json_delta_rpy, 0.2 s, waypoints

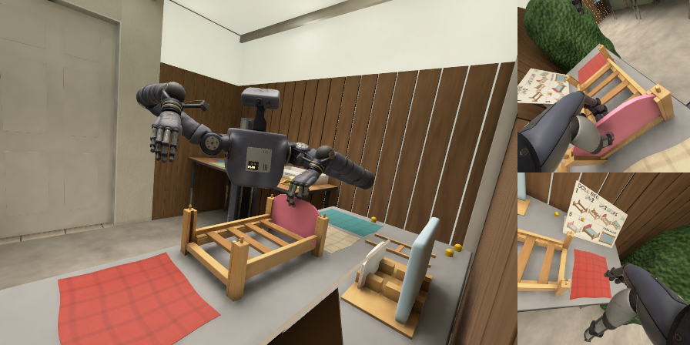R 443 -360 293, 0 0 -100, 100 0 0, 96, tips 15 -12 123, 21 106 124, 4 106 125, -13 107 122, -28 104 102. L 409 89 155, 1 -4 -100, -45 89 -4, 26, tips 15 -26 124, 24 -67 126, 6 -67 125, -10 -41 64, -21 -39 59. Base. Camera 1195 -282 390, -95 26 -16, 24 96 13

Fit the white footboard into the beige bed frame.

{"right": {"position": {"x": 0.0, "y": 0.0, "z": -0.1}}, "left": {"position": {"x": 0.1, "y": 0.0, "z": 4.9}, "thumb": {"thumb_x": -0.2, "thumb_y": -0.2, "thumb_z": 0.0}, "index": {"index_x": 0.1, "index_y": -0.1, "index_z": 0.0}, "middle": {"middle_x": 0.4, "middle_y": -0.8, "middle_z": 0.0}, "ring": {"ring_x": 0.0, "ring_y": -0.1, "ring_z": 0.7}, "little": {"little_x": 0.5, "little_y": -0.1, "little_z": 0.0}}}
